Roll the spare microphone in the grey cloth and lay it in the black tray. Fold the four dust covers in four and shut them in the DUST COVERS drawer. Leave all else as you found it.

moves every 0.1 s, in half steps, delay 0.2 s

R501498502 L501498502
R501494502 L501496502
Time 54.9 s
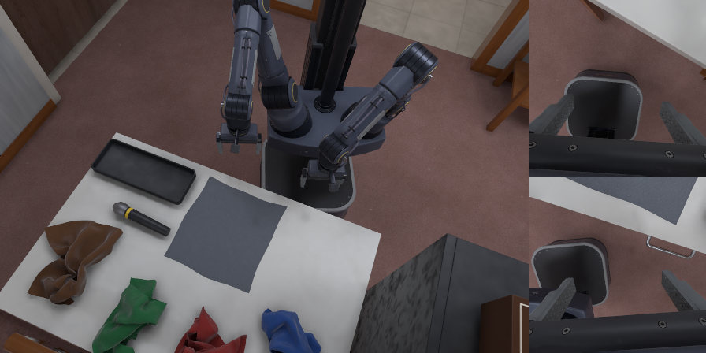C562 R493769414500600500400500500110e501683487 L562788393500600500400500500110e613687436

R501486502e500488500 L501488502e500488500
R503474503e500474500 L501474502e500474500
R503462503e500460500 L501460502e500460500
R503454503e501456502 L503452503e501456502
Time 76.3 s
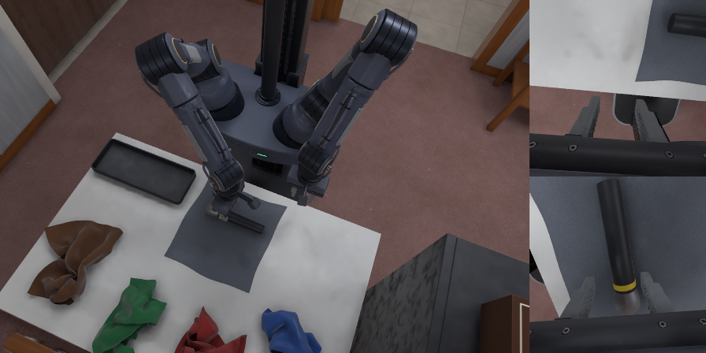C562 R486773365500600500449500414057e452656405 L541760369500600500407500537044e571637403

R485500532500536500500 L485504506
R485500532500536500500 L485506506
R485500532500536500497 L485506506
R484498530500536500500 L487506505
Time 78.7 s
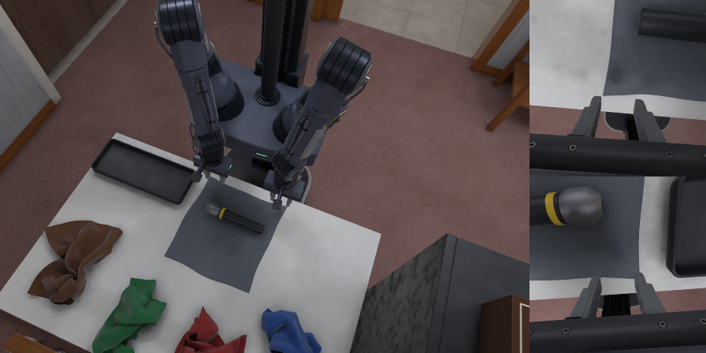C562 R474777391500600500407500537042e464646418 L526776372500600500407500537041e545644386

R500536511 L493536503
R500522506 L494522502
R501508504
hold
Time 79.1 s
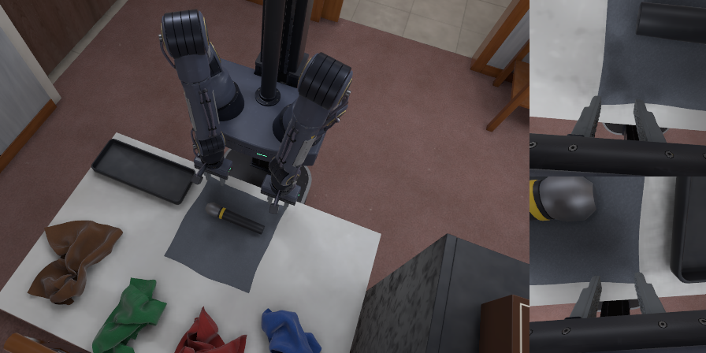C562 R474784393500600500407500537042e466650412 L525784372500600500407500537041e536648380

hold
hold
hold
L499498503
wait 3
R501506502 L499504503
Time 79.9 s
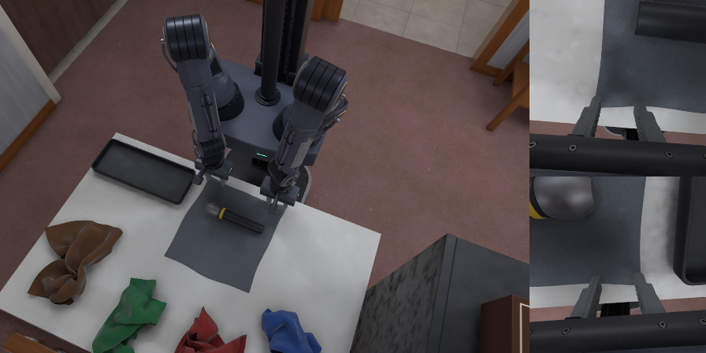C562 R474784393500600500407500537042e467650412 L524784372500600500407500537041e536648380

R501512502 L499512503
R500514500 L498516501
R500514500 L498514501
hold
R501504502500500500497 L499502503
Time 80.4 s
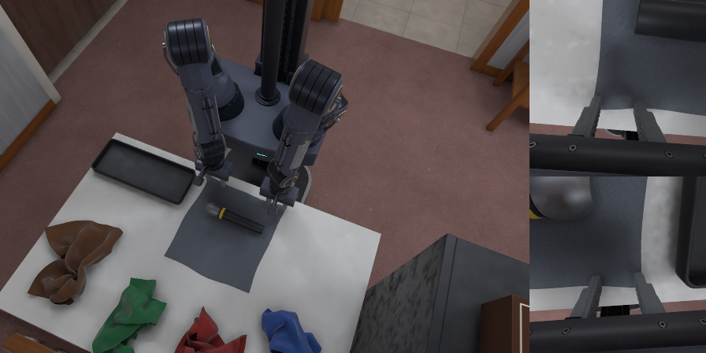C562 R474787393500600500407500537042e468652409 L524786372500600500407500537041e533651379

hold
hold
hold
hold
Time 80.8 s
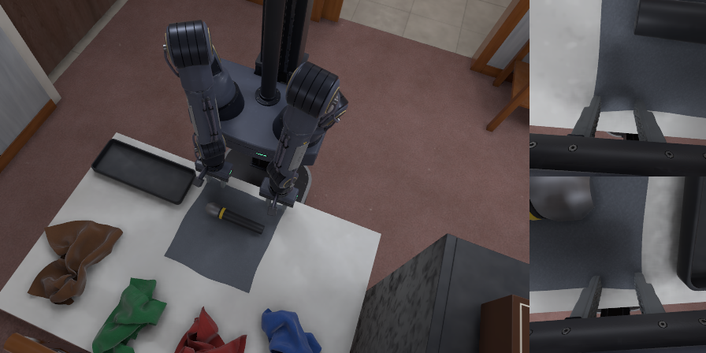C562 R474787393500600500407500537039e468652409 L524787372500600499407500537041e533651379

R501506502500500500494 L497502503500500500490
R503506501500500500490 L495502504
R504504500 L495502504
R504504500500500500491 L495504504500500500490
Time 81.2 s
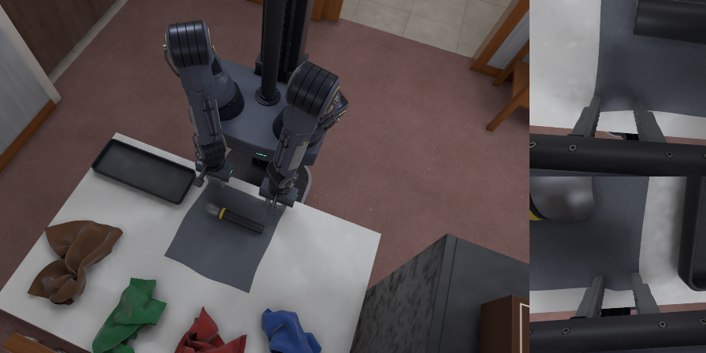C562 R475787393500600500407500537030e468652409 L523787372500600499407500537033e533651379

R506504500 L495504504
R505504502500500500495 L495502504500498500492
R505504502 L495502504
R504504500500500500494 L495504504500500500494
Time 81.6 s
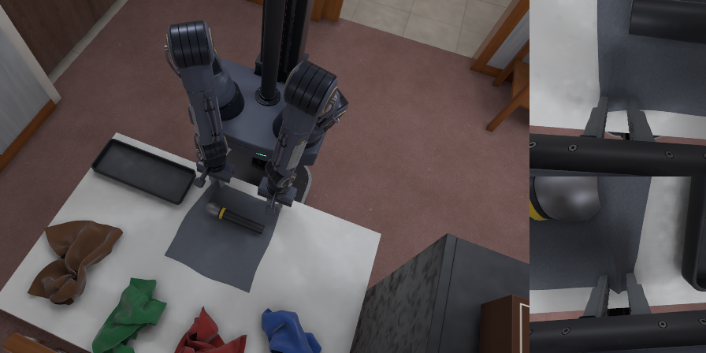C562 R476787392500600500407500537017e469652409 L522787373500600499407500537017e532650379

R506504500 L493502505
R506506500500500500496 L493502505500500500495
R506506500 L493502505
R504504500500500500495 L494502502500500500495
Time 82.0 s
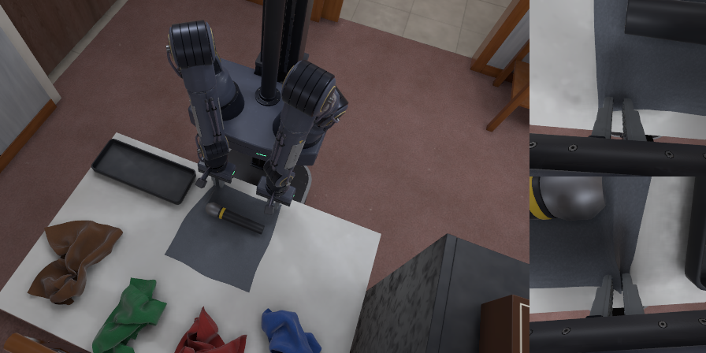C562 R477787392500600500407500537006e469652409 L521787373500600499407500536004e531651380

R506504500 L494502502
L495502504
R504506500
hold
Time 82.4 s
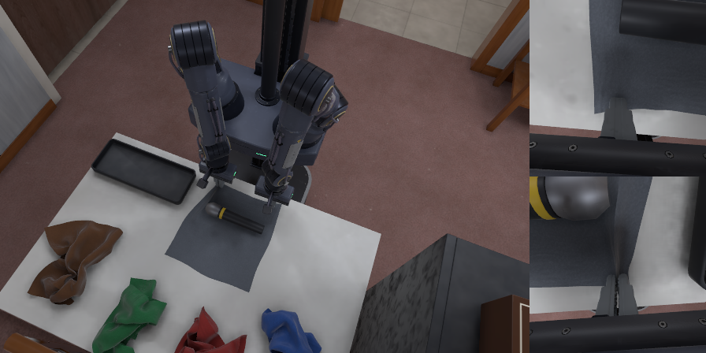C562 R477787392500600500407500537003e470652409 L520787374500600499407500536000e530651380

hold
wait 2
L498494501
L498486501500500500517
L499488503
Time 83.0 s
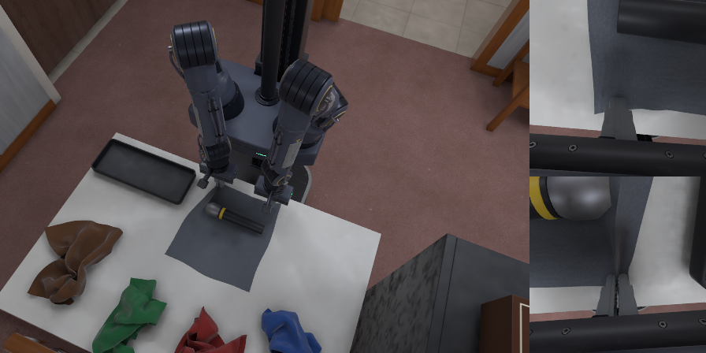C562 R478787391500600500407500537003e470652409 L520786374500600499407500536000e530650381

L499492503500500500534
L498496501
L496496501500500500540
L496498501500500500528
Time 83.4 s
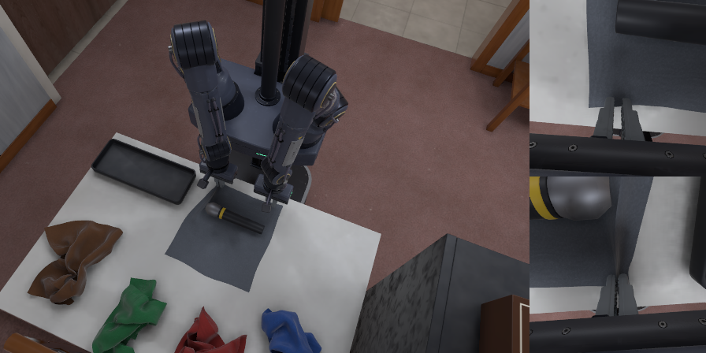C562 R478787391500600500407500537003e470652409 L520785374500600499407500536023e532649382

hold
L499504503
L501508502
L501512502
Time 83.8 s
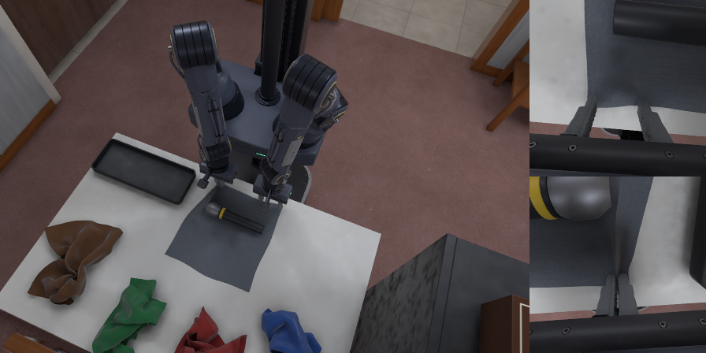C562 R478787391500600500407500537003e470652409 L519785374500600500407500536051e531649382

L500512500
L501508502
hold
hold
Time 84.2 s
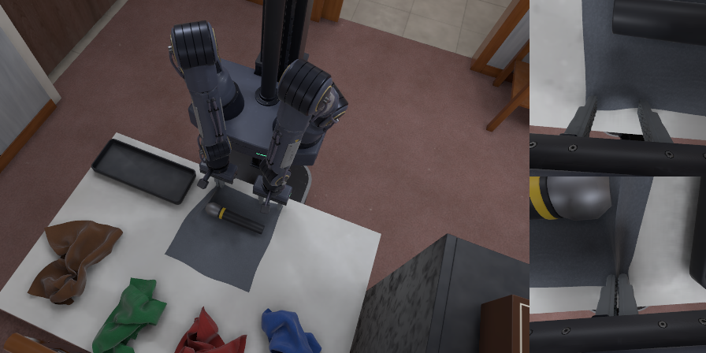C562 R478787391500600500407500537003e470652409 L519787374500600500407500536051e529651380

L500504500
L500504500500500500494
hold
hold
L499504503
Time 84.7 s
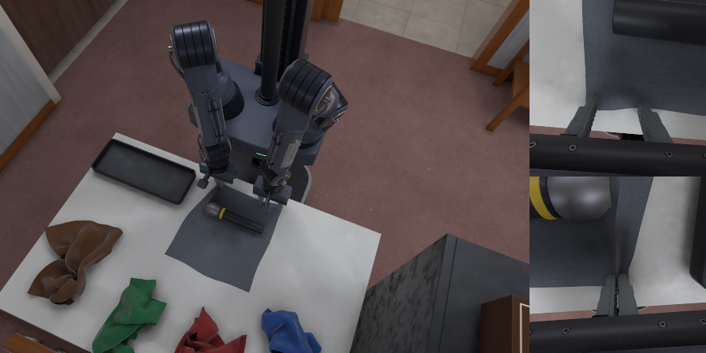C562 R478787391500600500407500537003e470652409 L519787374500600500407500536046e529651380

L499504503500500500497
hold
L499504503500500500494
hold
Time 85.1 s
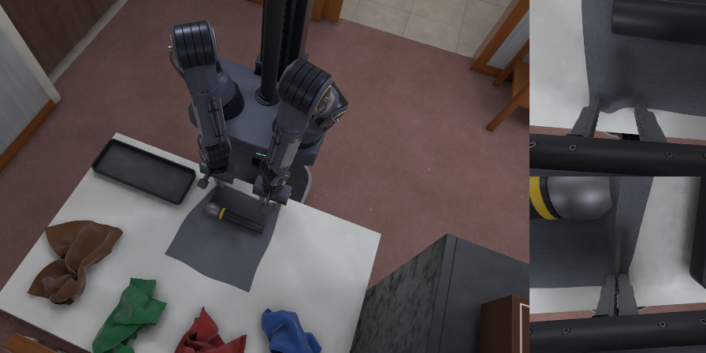C562 R478787391500600500407500537003e470652409 L519787374500600500407500536043e529651380

L499504503500500500496
hold
L498504501500500500495
hold
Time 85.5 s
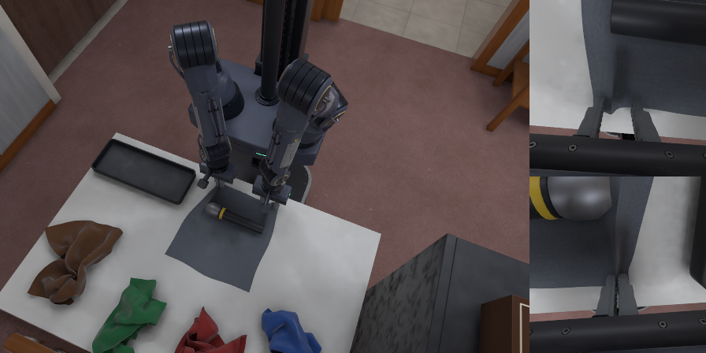C562 R478787391500600500407500537003e470652409 L519787374500600500407500536033e529651381

L498504501500500500496
L499504503
L499504503500500500495
L499504503
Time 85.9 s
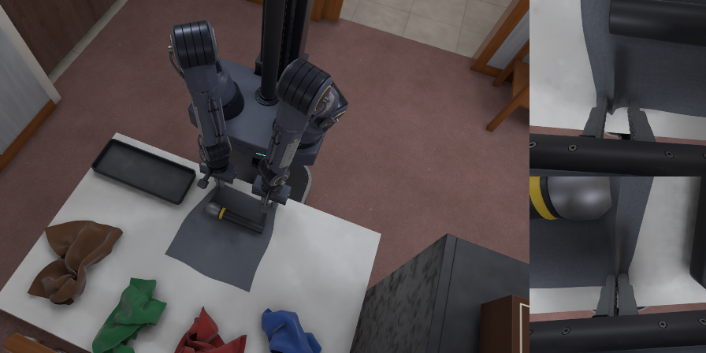C562 R478787391500600500407500537003e470652409 L518787374500600500407500536025e529651381

L499504503500500500495
hold
L499504503500500500496
hold
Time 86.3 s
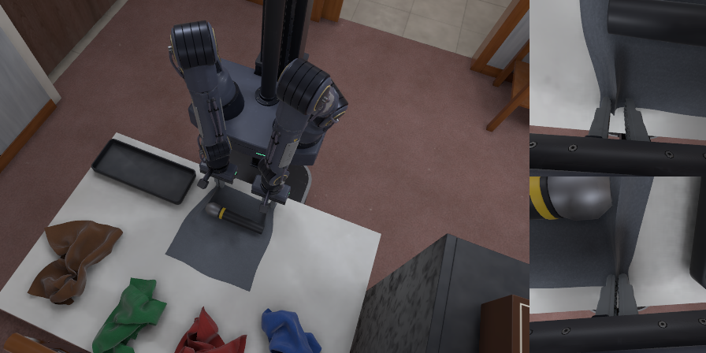C562 R478787391500600500407500537003e470652409 L518787374500600500407500536016e528651381

L499504503500500500494
hold
L497504503
L496504501500500500495
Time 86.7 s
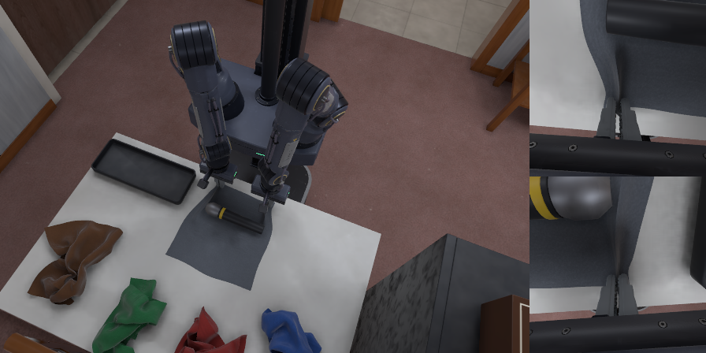C562 R478787391500600500407500537003e470652409 L518787374500600500407500536004e528651381

hold
R501504504
L499504503
hold
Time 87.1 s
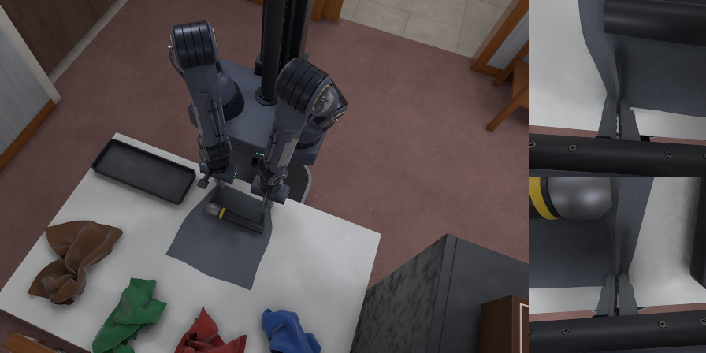C562 R478787391500600499407500537003e470652409 L517787375500600500407500536003e528651381

hold
hold
hold
hold
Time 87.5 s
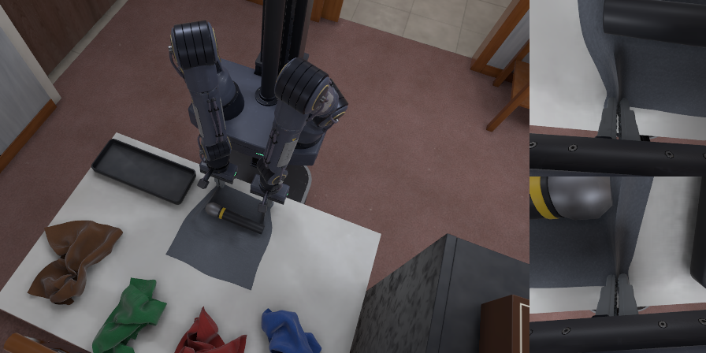C562 R478787391500600499407500537003e470652409 L517787375500600500407500536003e528651381

hold
hold
hold
hold
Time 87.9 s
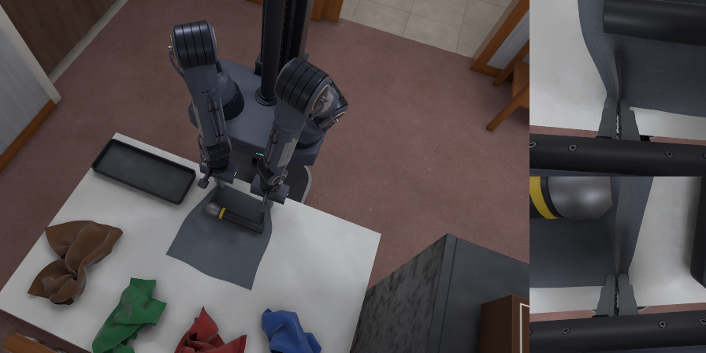C562 R478787391500600499407500537003e470652409 L517787375500600500407500536003e528651381

hold
hold
hold
hold
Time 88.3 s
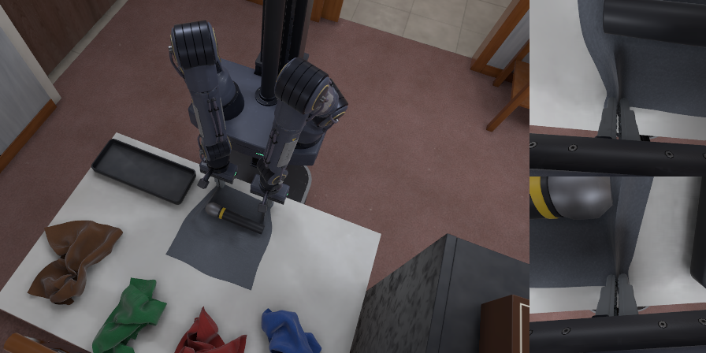C562 R478787391500600499407500537003e470652409 L517787375500600500407500536003e528651381

hold
hold
hold
hold
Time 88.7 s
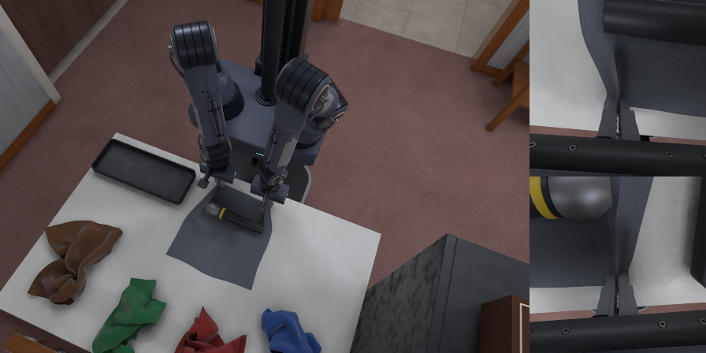C562 R478787391500600499407500537003e470652409 L517787375500600500407500536003e528651381

hold
hold
hold
hold
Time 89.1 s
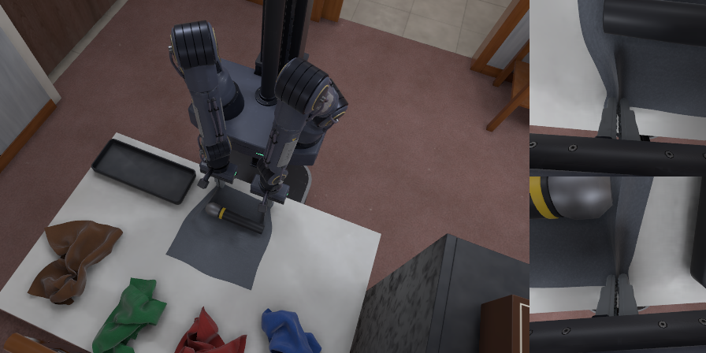C562 R478787391500600499407500537003e470652409 L517787375500600500407500536003e528651381

hold
hold
hold
hold
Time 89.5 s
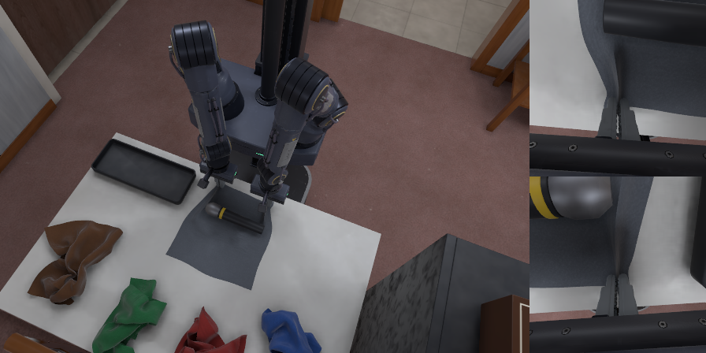C562 R478787391500600499407500537003e470652409 L517787375500600500407500536003e528651381

hold
hold
hold
hold
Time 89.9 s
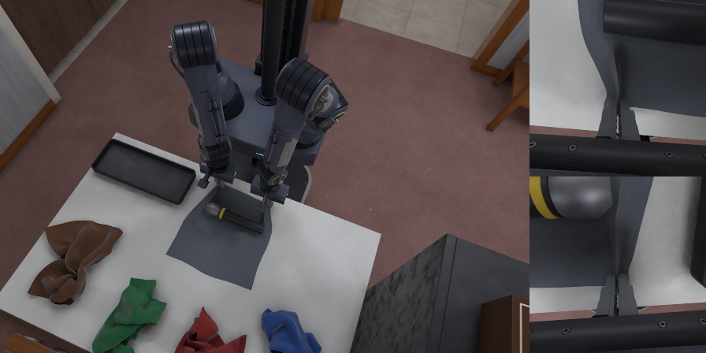C562 R478787391500600499407500537003e470652409 L517787375500600500407500536003e528651381

hold
hold
hold
hold
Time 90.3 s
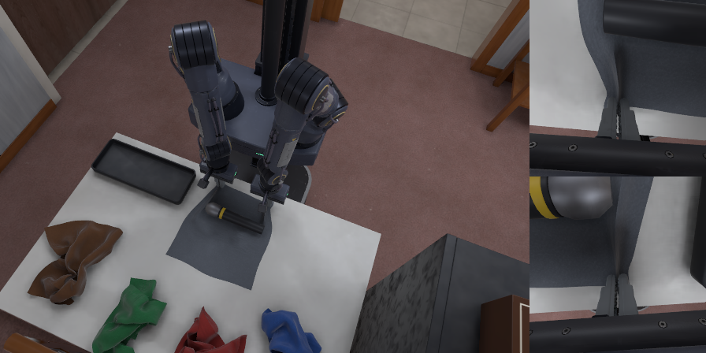C562 R478787391500600499407500537003e470652409 L517787375500600500407500536003e528651381

hold
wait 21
R498492501 L500490500
R497480497 L499478498
R496472495 L500468494
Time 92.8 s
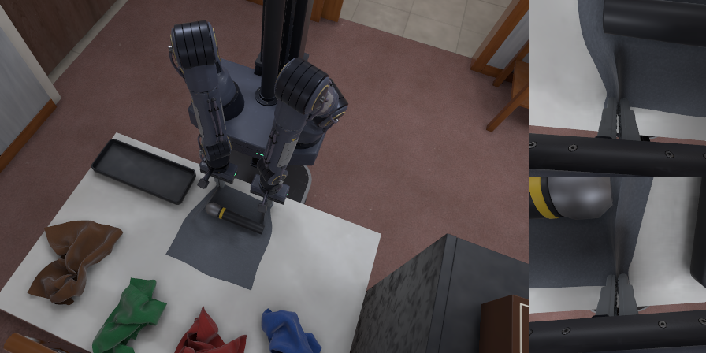C562 R478786391500600500407500537003e470652410 L517786375500600500407500536003e528650381

R497470493 L500468494
R496470491 L496470491
R494472490 L496472491
R493472488506500498500 L496472489504500499500
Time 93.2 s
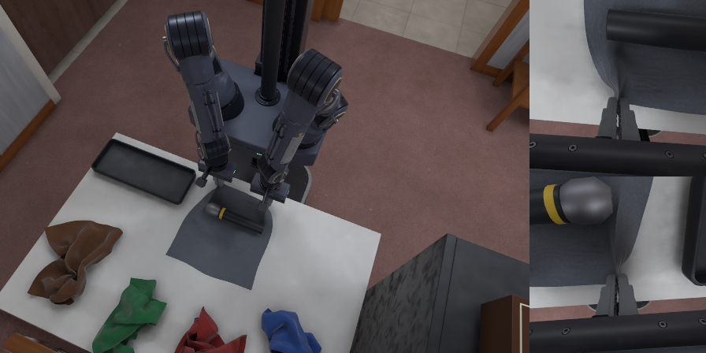C562 R477780390500600500407500537003e467648414 L517780373500600500407500536003e535646384

R494472485509500496500 L493472488509500496500
R493474483513500495500 L492474484513500495500
R493476481513500495500e460504496 L493474481513500495500
R493478481511500496500e463506493 L492478480511500496500
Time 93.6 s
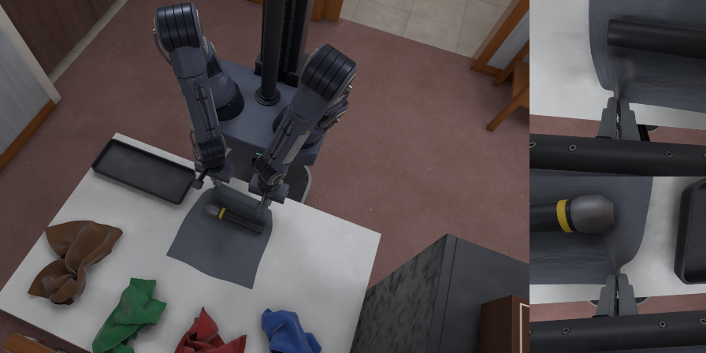C562 R476775386502600505407500537003e460647416 L516775370502600505407500536003e542645384

R492480480511500496500e470508490 L491480478511500496500
R489484478513500495500 L489484478513500495500
R489488477515500494500 L491488478515500494500
R490490476515500494500 L490490476515500494500
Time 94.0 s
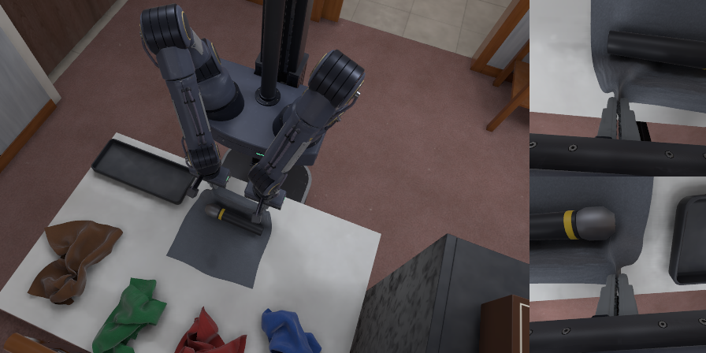C562 R474771382506599514407500537003e454648415 L514771365506599514407500536003e545646381

R490492476515500494500 L490492474515500494500
R488492475515500494500 L490492474515500494500
R488494475515500494500 L489494477515500494500
R490498476517500493500 L490498476517500493500
